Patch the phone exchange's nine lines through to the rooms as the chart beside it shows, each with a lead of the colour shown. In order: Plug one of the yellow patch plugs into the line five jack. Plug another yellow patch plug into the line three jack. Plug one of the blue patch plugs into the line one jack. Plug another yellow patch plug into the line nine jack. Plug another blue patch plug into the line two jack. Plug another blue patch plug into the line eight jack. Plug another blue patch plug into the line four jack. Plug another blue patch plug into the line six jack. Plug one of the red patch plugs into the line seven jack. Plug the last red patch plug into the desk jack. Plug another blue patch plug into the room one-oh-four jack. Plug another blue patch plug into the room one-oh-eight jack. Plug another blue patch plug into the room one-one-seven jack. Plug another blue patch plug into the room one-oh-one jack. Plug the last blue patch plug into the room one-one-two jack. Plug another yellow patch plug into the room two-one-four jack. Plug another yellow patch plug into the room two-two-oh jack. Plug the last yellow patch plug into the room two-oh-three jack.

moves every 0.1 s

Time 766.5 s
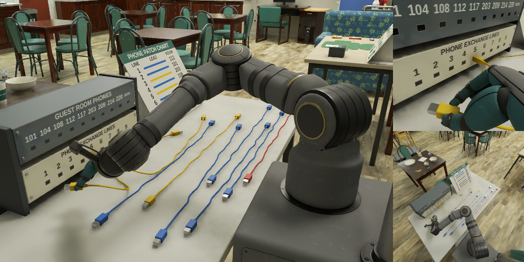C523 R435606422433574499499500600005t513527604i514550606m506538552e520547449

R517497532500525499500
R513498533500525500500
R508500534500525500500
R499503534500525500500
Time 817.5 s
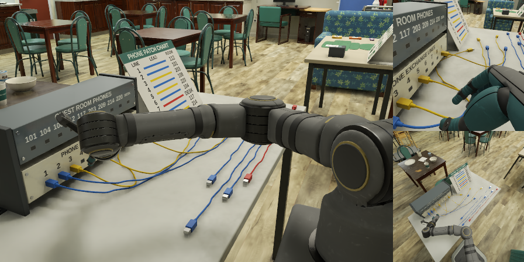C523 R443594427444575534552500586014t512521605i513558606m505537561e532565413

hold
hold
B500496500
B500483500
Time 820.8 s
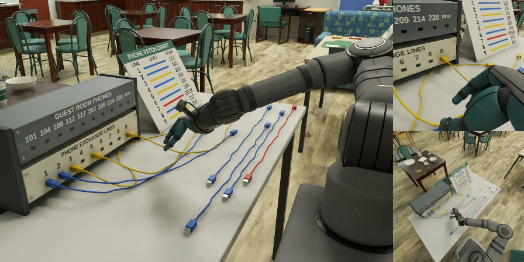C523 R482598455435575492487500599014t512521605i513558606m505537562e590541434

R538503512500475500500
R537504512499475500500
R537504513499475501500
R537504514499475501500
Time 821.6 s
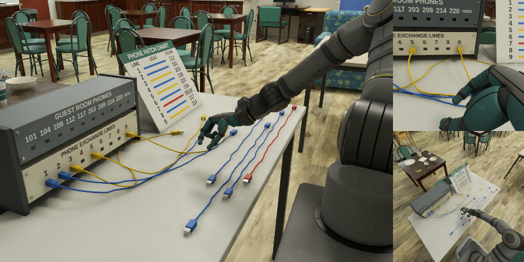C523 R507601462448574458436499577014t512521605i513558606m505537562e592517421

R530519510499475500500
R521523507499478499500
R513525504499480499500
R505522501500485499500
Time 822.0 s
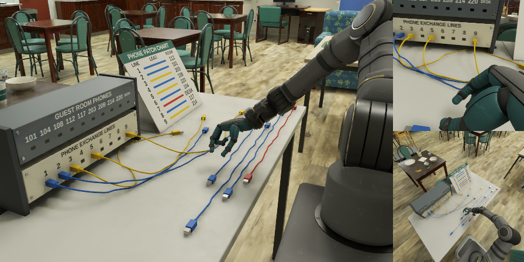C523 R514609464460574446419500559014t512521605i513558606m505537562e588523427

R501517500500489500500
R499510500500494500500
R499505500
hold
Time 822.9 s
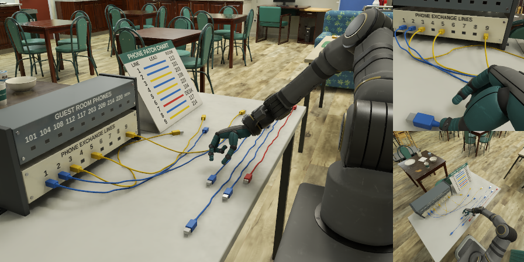C523 R514613462464574443415500553014t512521605i513558606m505537562e587527430

R490512477
R489515477
R491516480
R494516487
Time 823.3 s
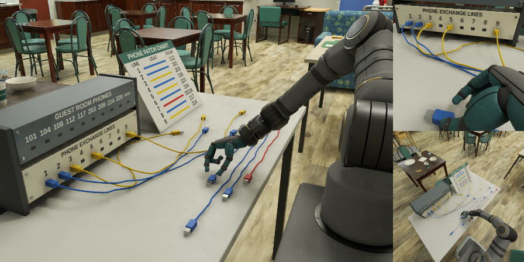C523 R511618455464574443415500553014t512521605i513558606m505537562e588529430

R497514493
hold
hold
hold
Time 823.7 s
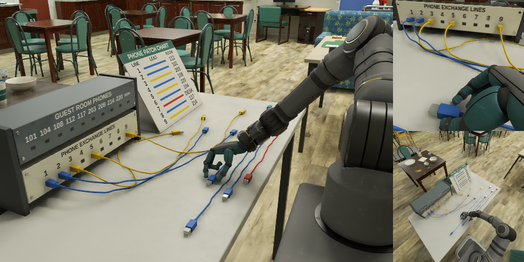C523 R510621454464574443415500553014t512521605i513558606m505537562e588531431

hold
Rt501504500i500496500
Rt500506500i500493500
Ri500493500
Rt500505500i500493500
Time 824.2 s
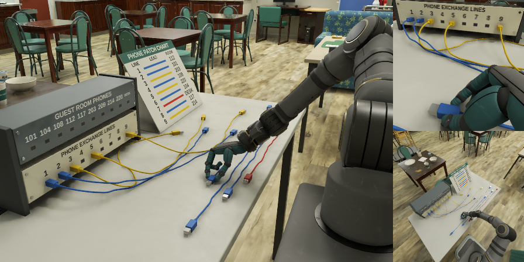C523 R510621454464574443415500553006t512526605i513552606m505537562e588531431

Rt500501499i500497499
Rt501505498i501493498
Rt501510497i502490496m500500497
Rt501511497
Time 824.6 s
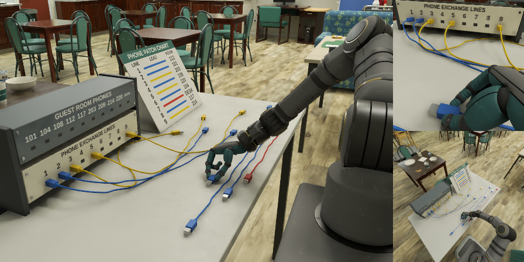C523 R510621454464574443415500553005t513526604i513550605m505537560e588531431

Rt501511497
Ri501491497m500500497
hold
Rm500500497
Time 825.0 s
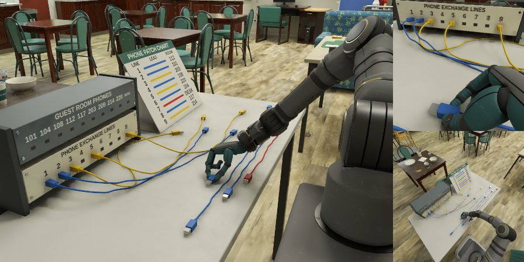C523 R510621454464574443415500553005t513527604i513550605m506537556e588531431

hold
hold
R501494503m500500498
R502487507500502500500
R500480511500507500500
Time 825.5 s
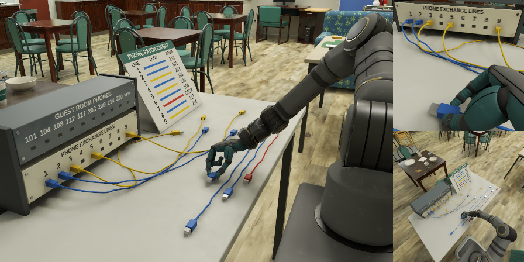C523 R511619455464574444416500554005t513527604i513550605m506537555e588530430

R496478514500512500500m500501498
R489478516500517500500
R482481518500520500500
R476484518500523500500
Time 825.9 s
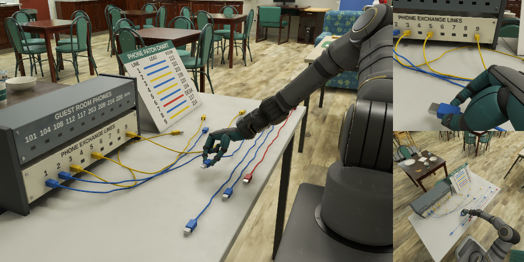C523 R507612461454574452427500569005t513527604i513550605m506538553e589525428

R472488517500523500500
R470491516500524500500
R469494516500524500500
R468495515500524500500
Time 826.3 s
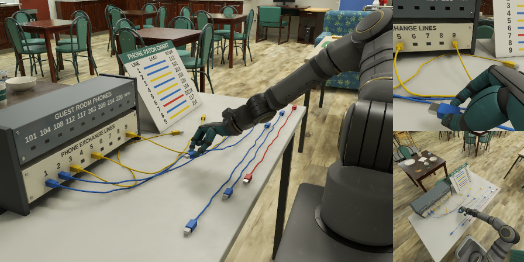C523 R496609467443574465448500586005t513527604i513550605m506538553e591527428

R467495514500524500500
R468494515500524499500
R468494515501524500500
R467494516501524500500
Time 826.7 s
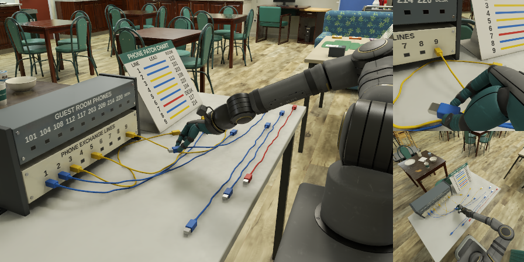C523 R486607472436575481473501596005t513527604i513550605m506538553e594542433

R466494516501524500500e477537514
R466495516501524500500e466530514
R466496515501524500500
R466498514501524500500
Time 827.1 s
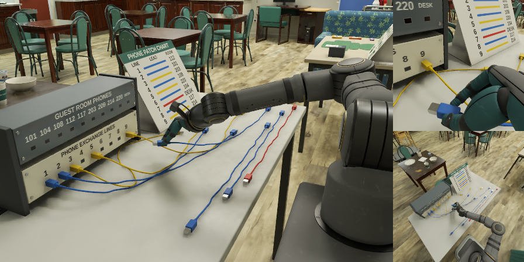C523 R475606478434575499499501600005t513527604i513550605m506538553e584552437

R465500514501525500500
R464501514501525501500
R464502514501524501500e441512500
R465505514501524500500
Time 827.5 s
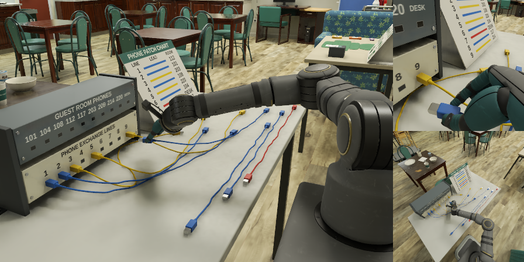C523 R464606483436575517526501597005t513527604i513550605m506538553e567555439

R466506513501523500500
R468507511501521500500
R472508509501518500500
R477509508501514500500
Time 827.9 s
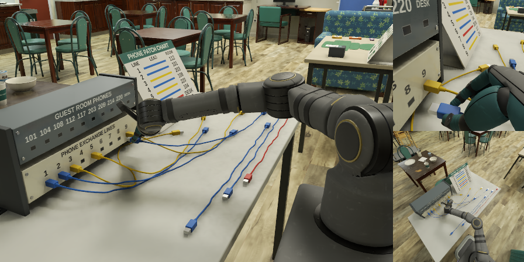C523 R454609487442575531548500588005t512527604i513550605m506538553e548559435

R481508507501509500500
R488506505
hold
R498500501
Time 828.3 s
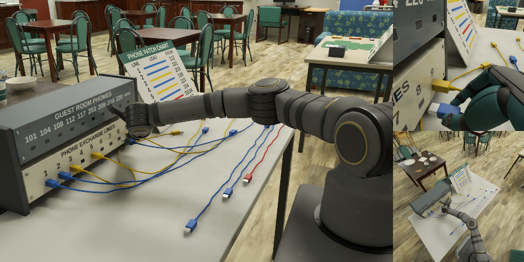C523 R450611489443575535552500585005t512527604i513550605m506538553e539561431

hold
hold
hold
R497499503500500499500
R494498505499500499500
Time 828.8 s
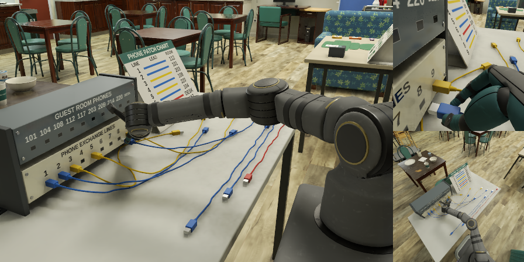C523 R450610490444575535553499585005t512527604i513550605m506538553e539561431

R491498506
R490499505
R491500504
R492500504
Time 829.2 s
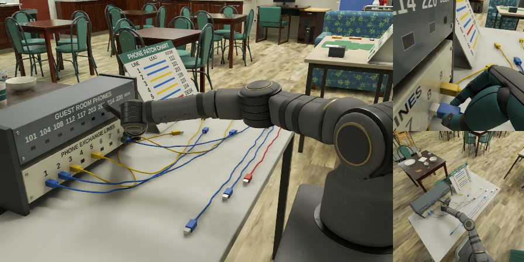C523 R447610491444576535553500585005t512527604i513550605m506538553e535562429

hold
R496500502
hold
R497500500
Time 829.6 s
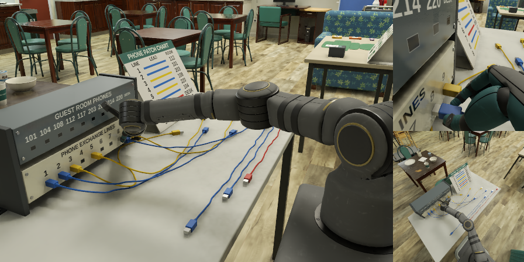C523 R446610492444576535553500585005t511527604i513551605m506538553e533562427

Rt504510497
hold
Rt505517494i503483493m500499501
R496500500t505526488i505473487
